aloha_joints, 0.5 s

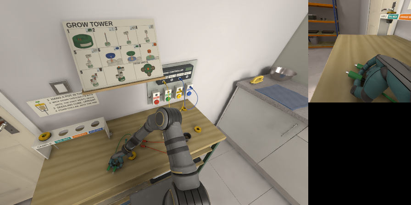R joints 11 57 29 107 51 38 -87, 352 251 7, -58 31 -76, 48 88 0, 3, tips 14 27 90, 15 49 91, 5 37 54. Torso joints 582. Base. Head -20 40. Camera 20 130 744, 72 -26 -64, -34 -94 0
[0.197, 0.998, 0.499, 1.869, 0.896, 0.660, -1.517, 0.03, 0.014, 0.027, 0.090, 0.015, 0.049, 0.091, 0.005, 0.037, 0.054, 0.582, 0.000, 0.000, 0.000, -0.350, 0.697]

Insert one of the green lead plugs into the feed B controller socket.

[0.088, 0.649, 0.365, 1.806, 0.732, 0.862, -1.011, 0.00, 0.016, 0.038, 0.086, 0.017, 0.039, 0.086, 0.005, 0.038, 0.053, 0.582, 0.000, 0.000, 0.000, -0.350, 0.698]
